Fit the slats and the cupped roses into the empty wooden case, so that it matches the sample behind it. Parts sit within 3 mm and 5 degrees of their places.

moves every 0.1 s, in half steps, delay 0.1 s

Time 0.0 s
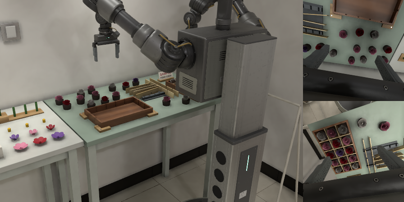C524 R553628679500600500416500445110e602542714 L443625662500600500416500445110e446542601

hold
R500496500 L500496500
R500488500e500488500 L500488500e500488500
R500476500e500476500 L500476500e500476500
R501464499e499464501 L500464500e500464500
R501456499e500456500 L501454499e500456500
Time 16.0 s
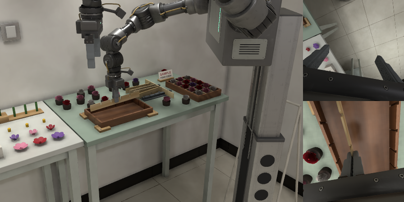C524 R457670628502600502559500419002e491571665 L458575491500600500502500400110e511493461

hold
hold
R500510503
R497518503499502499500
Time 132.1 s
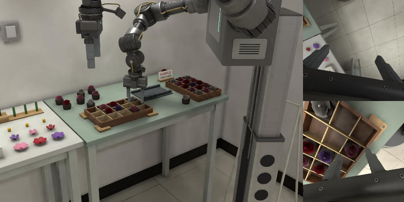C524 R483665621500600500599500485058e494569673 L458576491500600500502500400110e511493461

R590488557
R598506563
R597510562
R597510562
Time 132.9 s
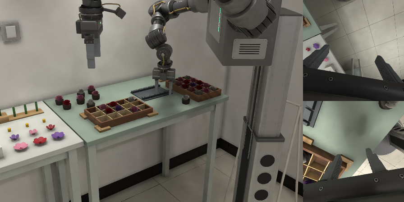C524 R519664644500600500599500485058e512570698 L458575491500600500502500400110e511493461

R597508562e585504567
R598508560e600500573
R594508559e609494571
R582506550e604486563
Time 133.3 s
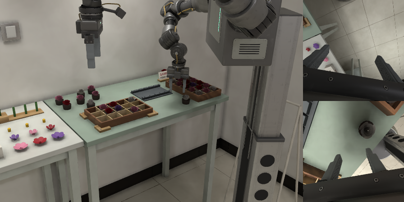C524 R538666655500600500599500485058e528571711 L458575491500600500502500400110e511493461

R563506539e585484547
R534502522e551488528
Re521494513
hold
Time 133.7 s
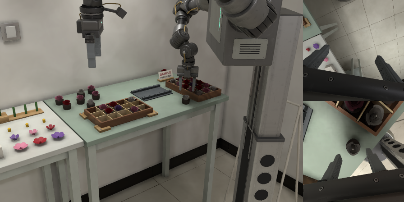C524 R549666662500600500599500485058e545569720 L458575491500600500502500400110e511493461

hold
hold
hold
R501524501499500501497
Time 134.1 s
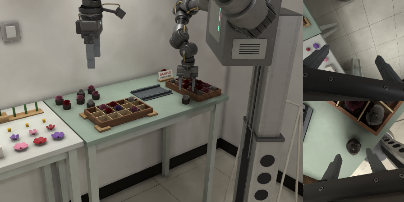C524 R549666662500600500599500485058e546569720 L458576491500600500502500400110e511493461

R500546500
R500554500
R499546499
R500528500500500500497
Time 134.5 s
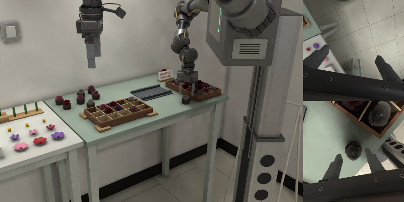C524 R549674662500600500599500485055e547572720 L458575491500600500502500400110e511493461

R500514500
R499502499500500500497
hold
R499498499500500500497
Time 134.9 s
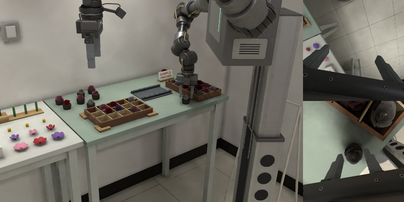C524 R548677662500600500599500485049e547574719 L458575491500600500502500400110e511493461

hold
R500500500500500500497
hold
R501500499500500500497
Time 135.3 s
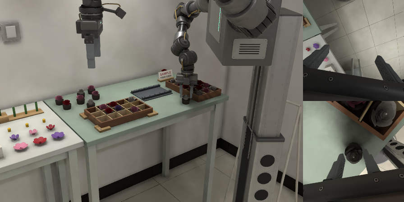C524 R548677662500600500599500485043e547574719 L458575491500600500502500400110e511493461

hold
hold
R501466501500500500497
R497430500e490462510
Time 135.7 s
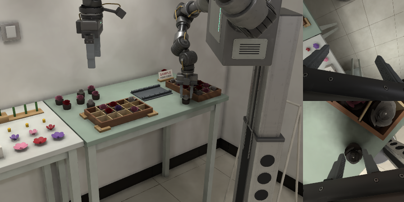C524 R548677662500600500599500485041e547574719 L458575491500600500502500400110e511493461

R480404497e472452506
R459404493e450454496
R426432492e436464482
R400466488e428474474
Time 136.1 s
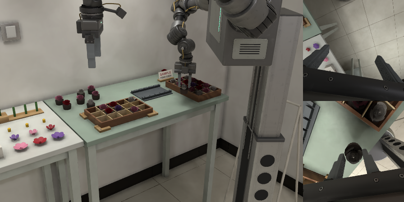C524 R544659661499600499599501485041e543566720 L458575491500600500502500400110e511493461

R382492482e423486464
R382500474e423492458
R387502458e418498450
R395502441e412504436
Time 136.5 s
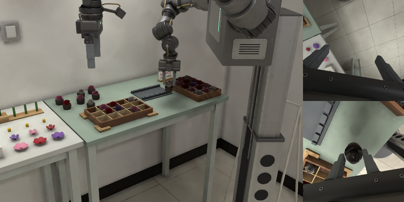C524 R522657658500600500599500485041e529563714 L458575491500600500502500400110e511493461

R405502426e409508424
R415504416e412510416
R420504407e416510409
R429504407e424508409
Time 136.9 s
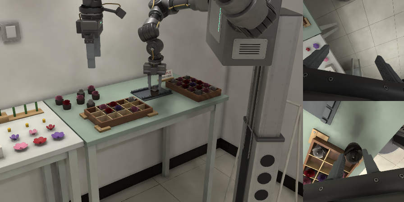C524 R503658643500600500599500485041e512564700 L458575491500600500502500400110e511493461

R440504418
R451502435
R473500462
R489500486
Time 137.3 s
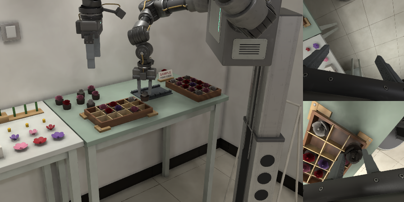C524 R492659628500600500599500485041e499565684 L458576491500600500502500400110e511493461

hold
hold
hold
hold
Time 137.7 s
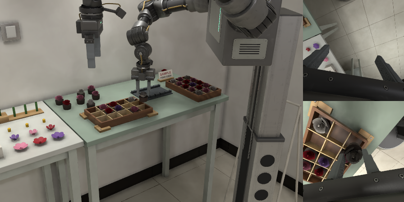C524 R491659628500600500599500485041e498565683 L458575491500600500502500400110e511493461

R501522499
R503546500
R501564501
R500564500
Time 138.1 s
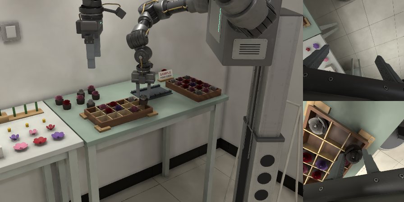C524 R491663628500600500599500485041e499568682 L458575491500600500502500400110e511493461

R500554500
R500542500
R500524500
R500512500500500500507
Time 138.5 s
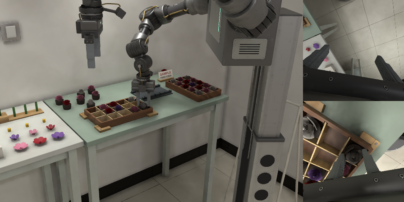C524 R491675628500600500599500485041e500575681 L458575491500600500502500400110e511493461

hold
hold
R500500500
hold
hold
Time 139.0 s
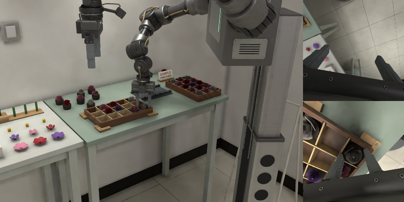C524 R491675628500600500599500485048e501576680 L458575491500600500502500400110e511493461

R501466501
R501434507500502500510e492454517
R504420527499510501500e502442538
R513436555500520500500
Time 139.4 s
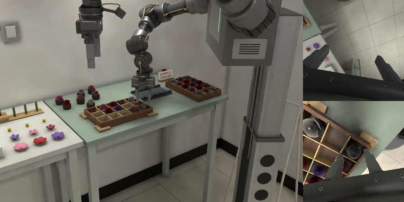C524 R491668629500600500599500484049e500573682 L458575491500600500502500400110e511493461

R519462583500530500500
R521486602499538501500
R525502612499542501500
R525506614500542500500
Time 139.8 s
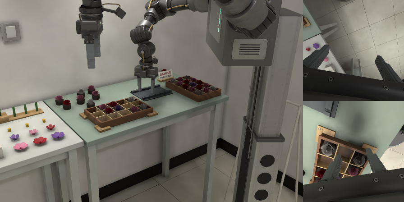C524 R495661645499600500593501464058e508565695 L458575491500600500502500400110e511493461

R523504613500540500500
R523504613500540500500e588478573
R525504612499540501500e588474564
R523504613500540503500
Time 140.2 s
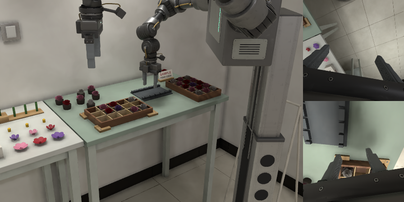C524 R500662667499600500580501440058e525563711 L458575491500600500502500400110e511493461

R523506613500540503500
R523504613499542501500
R523504613500542500500
R522504612500540500500
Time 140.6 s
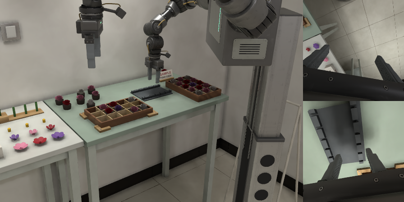C524 R505663689497600499560501420058e542558721 L458575491500600500502500400110e511493461

R523504610499540501500
R525504614500542503500
R523504613500542503500
R523504613501540501500
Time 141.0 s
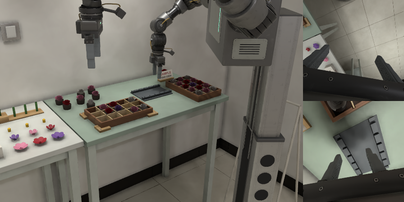C524 R509664711496600500536501407058e555554726 L458575491500600500502500400110e511493461

R522504612500540500500
R522504612500540500500
R522504612499540501500
R523504613500542503500
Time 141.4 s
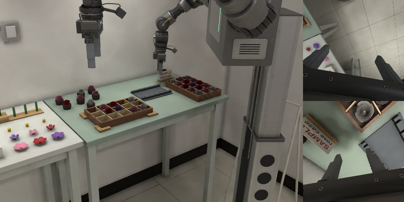C524 R514665733496600500509501400058e561552727 L458575491500600500502500400110e511493461

R525504614500542503500
R525504614501542501500
R523506613500540500500
R521506610500540500500e462526488
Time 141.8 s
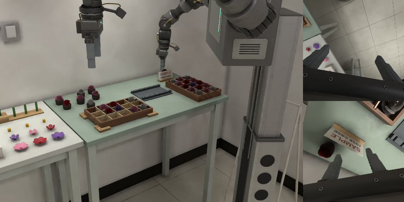C524 R519666755495600501481500402058e561554727 L458575491500600500502500400110e511493461

R518504596501534501500
R513500578501528501500
R510500544
hold
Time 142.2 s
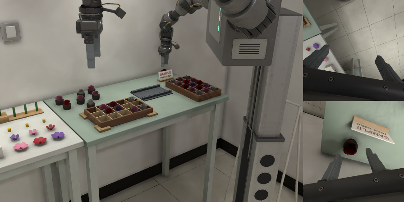C524 R522666771495600501462499408058e554560725 L458575491500600500502500400110e511493461

hold
hold
R500522503500502500497
R500544503
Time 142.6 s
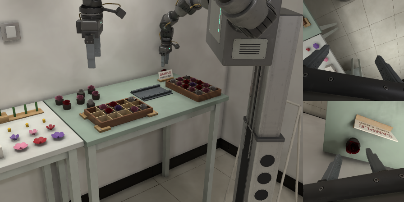C524 R523666773495600502460500408058e553561724 L458575491500600500502500400110e511493461

R501556501500500500500
R499546501503500500497
R500530500
R500514500500500500497
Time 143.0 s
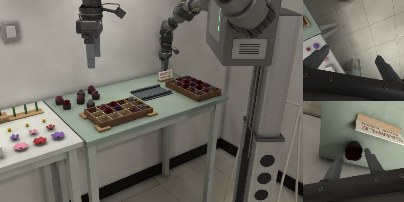C524 R523676773495600502459500409052e549570721 L458575491500600500502500400110e511493461

hold
R501500499500500500497
hold
R500500500500500500497
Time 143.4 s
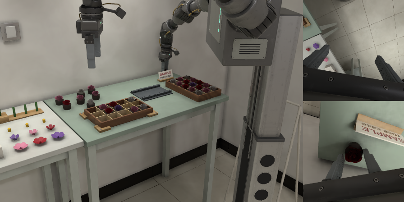C524 R523677773495600502459500409046e548572720 L458575491500600500502500400110e511493461

hold
R500500500500500500497
hold
R500498500500500500497
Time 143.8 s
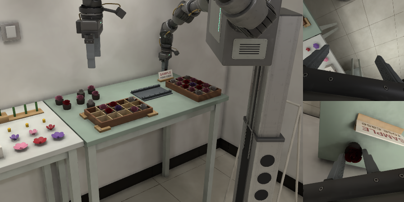C524 R523677773495600502459500409041e548572720 L458575491500600500502500400110e511493461

R500478500
R500444500
R497416492500498500500
R493402470500492500500
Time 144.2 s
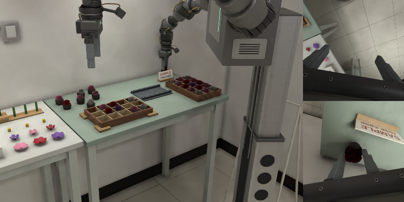C524 R523671773495600502459500409040e550567722 L458575491500600500502500400110e511493461

R483418441500482500500
R474448413500472500500
R465480393500464500500
R461496383499460499500
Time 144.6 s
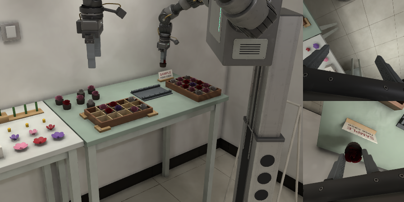C524 R519657761495600502472501404040e561552727 L458575491500600500502500400110e511493461

R460502379499460499500
R460502379497462500500
R462502379499462501500
R462500379499460501500
